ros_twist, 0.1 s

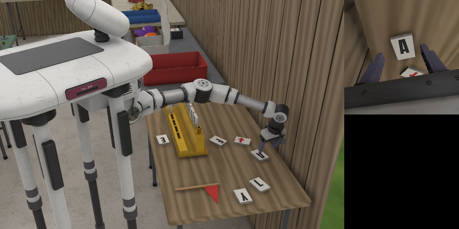R 824 -293 84, 6 24 -97, -97 26 1, 70. Base. Camera -444 -1102 1120, 55 66 -51, 76 -65 -2

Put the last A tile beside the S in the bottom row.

twist: {linear: {x: 0.007, y: 0.015, z: -0.060}, angular: {x: 0.00, y: 0.00, z: 0.00}}
gripper: {position: 0.070}
cmd_vel: {linear: {x: 0.000, y: 0.000}, angular: {z: 0.00}}
